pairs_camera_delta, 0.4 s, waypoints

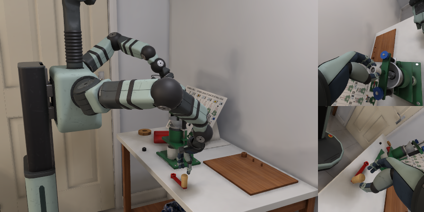R 101 243 1206, -1 97 24, -40 -22 89, 42, tips 13 12 104, 20 66 105, 5 67 105, -8 34 55. L 89 -9 1437, 2 97 25, -96 -5 26, 16, tips 13 -24 104, 20 -52 105, 5 -53 105, -8 -35 47. Base. Camera 609, 0 -97 -24

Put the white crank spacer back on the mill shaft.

R: position x=+0 y=+34 z=+11 rotation rx=-0.1 ry=+0.0 rz=+0.0 grip=-12 thumb thumb_x=+0 thumb_y=+5 thumb_z=+0 index index_x=+0 index_y=-7 index_z=+0 middle middle_x=+0 middle_y=-7 middle_z=+0 ring ring_x=+0 ring_y=+0 ring_z=-1 | L: position x=+0 y=+27 z=+7 rotation rx=+0.0 ry=+0.0 rz=+0.1 grip=-15 thumb thumb_x=+0 thumb_y=-4 thumb_z=-1 index index_x=+0 index_y=+2 index_z=+0 middle middle_x=+0 middle_y=+2 middle_z=-1 ring ring_x=+0 ring_y=-1 ring_z=+0 | base forward=+0 left=+0 turn_left=+0.0
